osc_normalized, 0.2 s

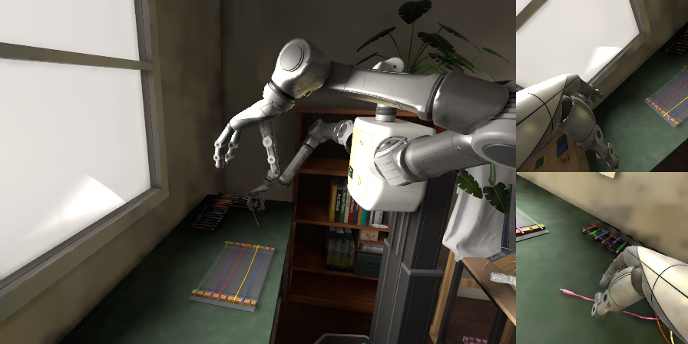R 492 -476 53, -4 31 -95, 99 14 0, 4, tips 17 36 123, 18 66 124, 7 47 80, -11 43 71. L 483 380 548, 0 1 -100, -94 34 0, 104, tips 9 10 133, 25 -112 135, 6 -113 135, -11 -113 131. Base. Camera 451 1007 718, 2 -96 -29, -100 -3 2

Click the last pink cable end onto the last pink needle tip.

[-0.050, 0.084, -0.029, 0.001, 0.009, 0.053, 0.93, 0.000, 0.000, 0.000, 0.000, 0.000, 0.000, 0.000, 0.000, 0.000, 0.000, 0.000, 0.000, -0.002, 0.000, 0.001, 0.000, 0.000, 0.000, -1.00, 0.000, 0.000, 0.000, 0.000, 0.000, 0.000, 0.000, 0.000, 0.000, 0.000, 0.000, 0.000, 0.000, 0.000, 0.000]
